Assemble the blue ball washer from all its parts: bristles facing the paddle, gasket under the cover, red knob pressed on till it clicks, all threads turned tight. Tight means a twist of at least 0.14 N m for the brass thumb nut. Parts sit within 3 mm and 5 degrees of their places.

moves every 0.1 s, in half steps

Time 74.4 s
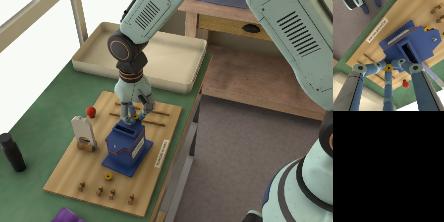C546 R478671412500600501400500501016t500485645i515507645m486508645e528543384

R498502503502542501500t500513494i480494490m516490491
R498502503502584501500t500511494i482495491m514492492
R499502502502598501500t500510496i484496493m512493494
R498502503502600501500t500509496i485497493m511494494
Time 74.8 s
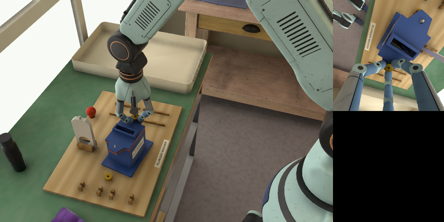C546 R478672412500600502413500549016t500484646i515507645m486508645e528543384

R498502503499600502500t500508496i486497494m510494495
R499502502500602503500i487498494
R499502502502600501500m510495495
R499502502502600501500t500508497i488498495m509496496
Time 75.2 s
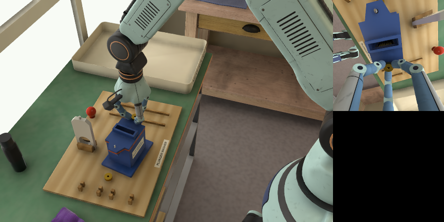C546 R478672412501600502470499595017t500484646i514508645m485507646e528543384

R499502504500602503500
R500502503500596503500
R500502503500558500500i490498496
R499502502500520500500
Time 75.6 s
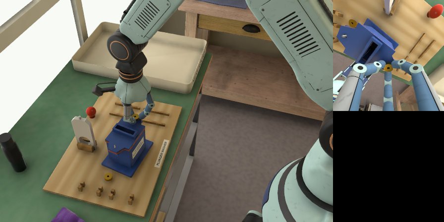C546 R478671412500600501532499595017t500484646i514508645m484508646e528543384

hold
R500502503500500500500
R500502503500506500500
R500502503500542500500
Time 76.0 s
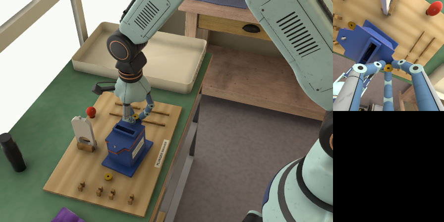C546 R478671412500600501534499594017t500484646i514508645m484508646e528543384

R500502503502580501500
R500502503502596501500
R500502503502600501500
R500502503500602500500t500507497i490497496m511496495
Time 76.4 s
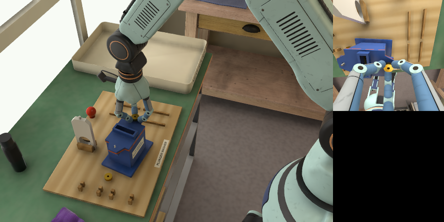C546 R478671412500600501586499551017t500484646i514508645m484508646e528543384

R502502501499600502500
R502502501500600503500
R502502501502594501500
R502502501500560500500
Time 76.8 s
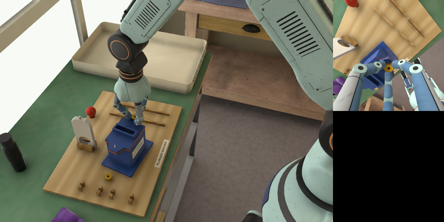C546 R478671412500600501598501480017t500484646i514509646m484509646e528543384

hold
hold
R500502500
Rt500505498i493497497m509497497
R500500500501492498500t500502499i497499499m503499499
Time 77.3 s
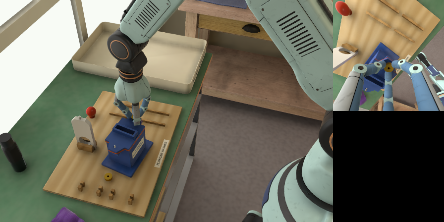C546 R478672412500600501596500471017t500485646i514509646m485509646e528543384

R502500501501480498500t500499500i501501500m499500500
R502500501500452500500t500497500i503502500m497501500
R500500500500424500500t500496500i503502500m497502500
R500500500498412499500
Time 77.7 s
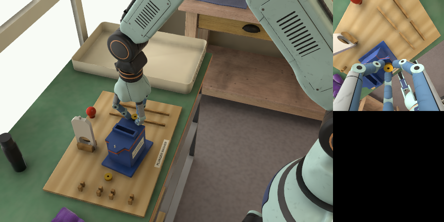C546 R478671412500600501600500505023t500481646i516510646m482510647e528543384

R500500500498410499500t500498500m499501500
R500500500500408500500t500498500i502500500
R500500500501408498500i502500500
R500498500501410498500t500498500m500501500
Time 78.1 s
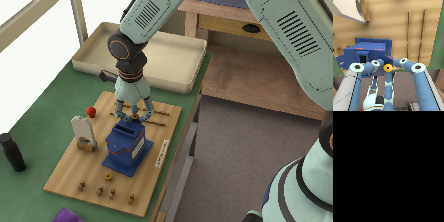C546 R478671412500600502574499567027t500479646i519511646m481511647e528543384

R500498500498410499500
R500500500498408499500
R500500500500414500500t500500501
R500500500500446500500
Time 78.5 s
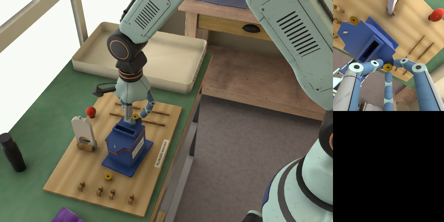C546 R478671412500600502516498599029t500477646i519511646m481511647e528543384

R500500500500482500500
hold
hold
R500500500500502500500t500506500i496498501m504497500
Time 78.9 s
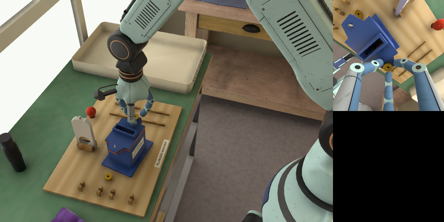C546 R478671412500600502508498600029t500478647i519511646m481511647e528543384

R500500500500506500500
R500500500500508500500t500506500i496498500m504497500
R500502500500512500500t500502499i498499499m501499499
R499502502500522500500t500507496i492496496m507496496
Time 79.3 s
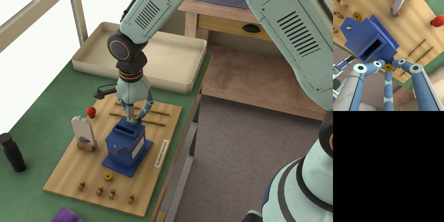C546 R478671412500600501516498599020t500482647i516509647m484509646e528543384

R499502502500532500500t500513493i485491491m515491491
R499502502500546500500t500519490i479488487m521488487
R499502502500554500500
R499502502502536501500
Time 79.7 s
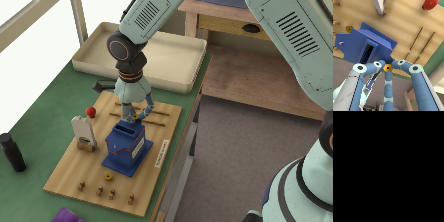C546 R478672412501600501547499588016t500483646i513509645m486508645e528543384

R499500502502514501500
Ri482487488
hold
R499502502500506500500t500520489i479486485m522487485
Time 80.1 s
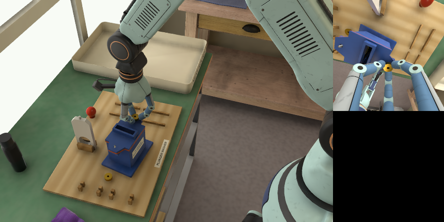C546 R478672412500600502550498587016t500483646i513508645m486508645e528543384

R499502502500540500500t500522488i477484483m524486483
R499500502500568500500t500523487i476484482m524485483
R499500502500550500500
R499500502502520501500
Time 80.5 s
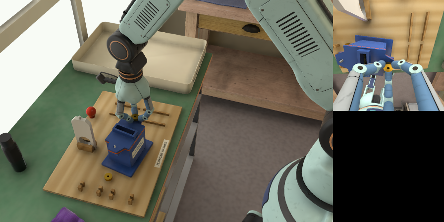C546 R478672412501600501576499565016t500484646i513508645m486508645e528543384

hold
hold
R499500502500536500500t500520489i479485485m522487485
R499500502499574502500t500517491i483487488m518489489
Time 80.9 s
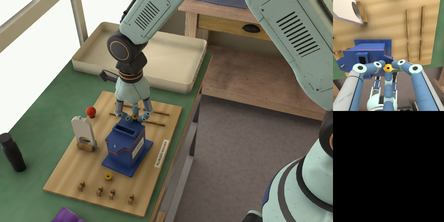C546 R478672412501600501583499556016t500484646i513508645m487508645e528543384

R499500502500586503500t500515493i486488491m515490491
R499500502502588501500t500513494i488489492m513491493
R499500502500588500500t500512495i489490493m511492494
R499502502500582500500t500511495i490491494m510492494
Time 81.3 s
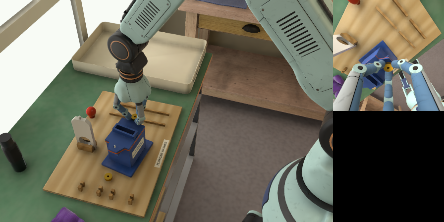C546 R478672412500600501599500486017t500483646i514508646m486508645e528543384

R499502502500550500500t500510495i490492494m509493494
R499500502500518500500i491492495m509493495
Rt500509496m508493496
Ri491493495
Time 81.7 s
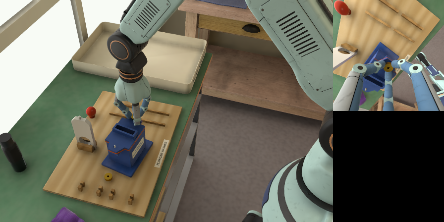C546 R478672412500600501596500471017t500483646i515508646m486508645e528543384

R499502502502498501500t500507497i493494496m506495497
R499500502502492501500t500502499i498498499m502498499
R499500502500480500500t500499500i501500500m499500500
R499500502498448499500t500497500i503501500m498501500
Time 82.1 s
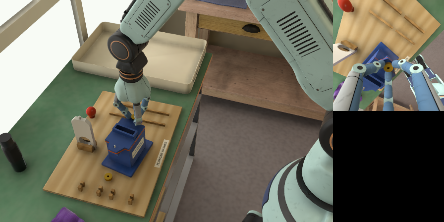C546 R478672412500600501597500478019t500482646i515509646m484509646e528543384

R499500502500416497500t500496500i503501500m498502500
R500500500501400498500
R501500498500396500500
R500500500498396499500i501501500
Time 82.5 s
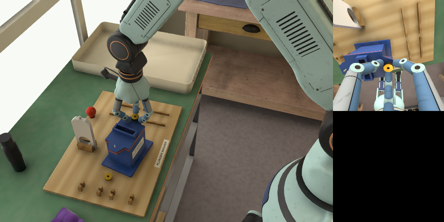C546 R478672412500600501584499554026t500479646i518510646m482510646e528543384

R500500500498398499500t500499500i501501500m499500500
R500500500498398499500i502501500m498501500
R500500500500396500500
R500500500500396500500
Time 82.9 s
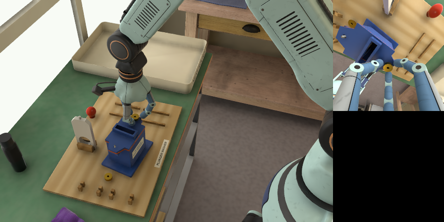C546 R478672412500600501521499598029t500478646i519511646m481511646e528543384

R500500500500398497500
R500500500500396497500
R500500500500396500500
R500498500500396500500
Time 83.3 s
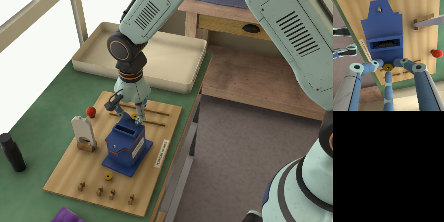C546 R478672412500600502455499589029t500478646i520511646m481511646e528543384

R500498500498396499500
R500500500500398497500
R500502500500398497500
R500500500498396499500
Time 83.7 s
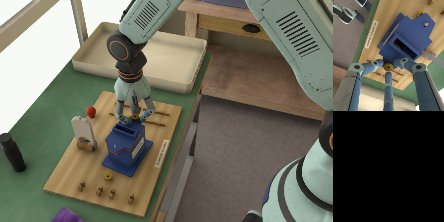C546 R478671412501600501403500522029t500478646i520511646m481511646e528543384

R500500500500396500500
R500500500500396500500
R500500500500398497500
R500498500500398497500
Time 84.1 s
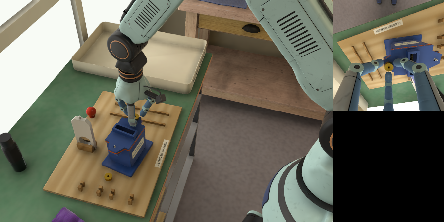C546 R478671412500600501415501447029t500478646i520511646m481511646e528543384

R500500500500396500500
R500500500500396500500
R500500500501396498500
R500500500500396497500
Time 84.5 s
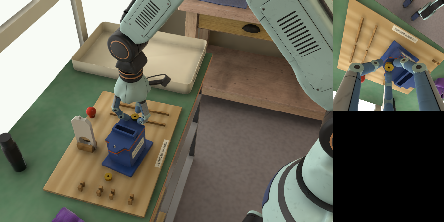C546 R478671412500600502477502403029t500478646i520511646m481511646e528543384

R500500500498398499500
R500500500498398499500
R500498500500398500500
R500500500500396500500
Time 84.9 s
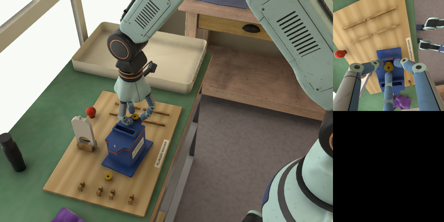C546 R478671412500600501543501410029t500478646i520511646m481511646e528543384

R500500500501402498500
R500500500501440498500
R500500500500480500500
R500500500
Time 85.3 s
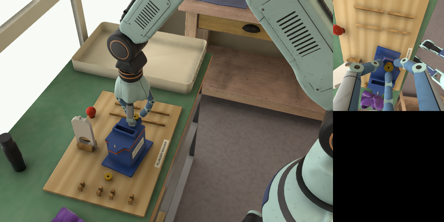C546 R478671412500600501579501439029t500478646i520511646m481511646e528543384

hold
Rt500505500i496498500m503498500
R500500500500506500500
R500500500500520500500t500505500m503498500
R500500500500554500500t500504500i496498500m503498500
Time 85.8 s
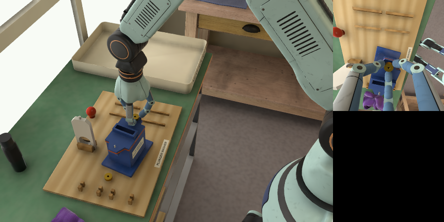C546 R478671412500600501577501436022t500482646i517509646m483510646e528543384

R500500500499590502500i496498500m504498500
R500500500500606503500t500499500i500501500m504498500
R500500500502608501500t500503498i496498497m503498498
R500502500500608500500t500507497i491496496m506495496
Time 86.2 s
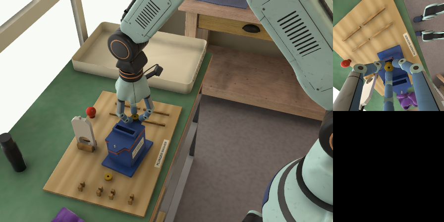C546 R478671412500600502511502401020t500483647i517509647m485510647e528543384

R500502500500610500500t500509496i488494494m509493494
R500502500502610501500
R498502499500608503500
R498502499500608503500i488496495m508494496
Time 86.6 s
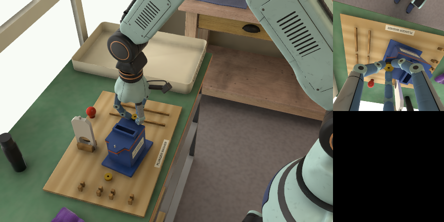C546 R478671412500600502435501424017t500484646i516507646m486509645e528543384

R500504500499602502500i488497495
R499504502500564500500
hold
R498502499500504500500
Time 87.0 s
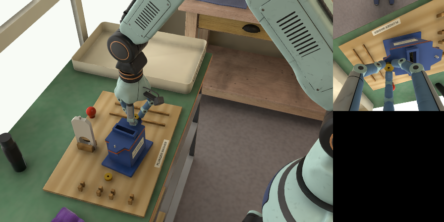C546 R478672412500600502407501464017t500484646i516507646m487509645e528543384

Ri487498495m506493496
hold
Rt500511495i483496493m510491494
R499502502500502500500t500520489i473489483m521485485
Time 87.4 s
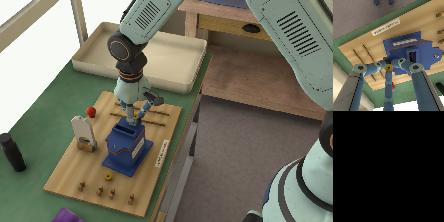C546 R478672412500600502407501465017t500484646i516507646m486509645e528543384

R499502502500506500500t500529482i464484472m531480474
R497502500500516500500
R497502500500524500500t501527483m530480475
R497502500502516501500t501526483i464486473m529480476
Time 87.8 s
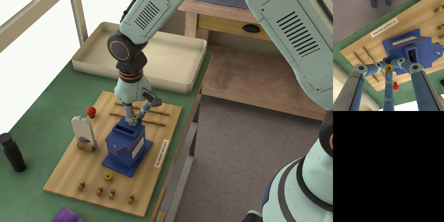C546 R478672412501600501404501473015t500486646i516505645m487509645e528543384

R497502500500506503500i464487474m528480477
Rt501525484i464488475m527480477
R497502500500500500500
hold
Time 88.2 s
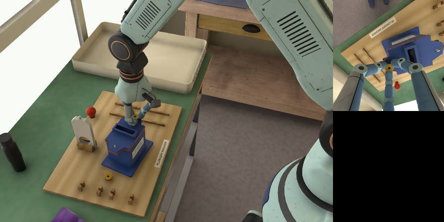C546 R478672412500600502403500478015t500486645i516505645m487509645e528543384

hold
R497502500500514500500t501525484i464489474m527479477
R497502500500524500500
R497502500500518500500
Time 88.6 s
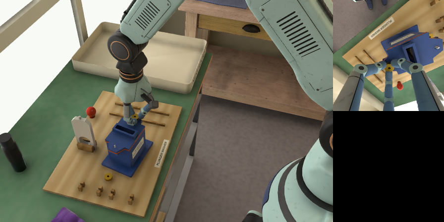C546 R478672412501600501401501484015t500486645i516506645m487509645e528543384

hold
hold
R497502500502516501500
R497502500502528501500t501525484i465486474m530482476
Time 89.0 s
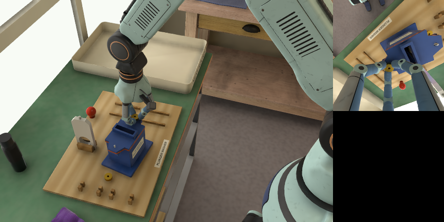C546 R478672412501600502400501494015t500486645i514508645m485507645e528543384

R497502500499520502500
Rt501526484
R499502502500502500500
hold
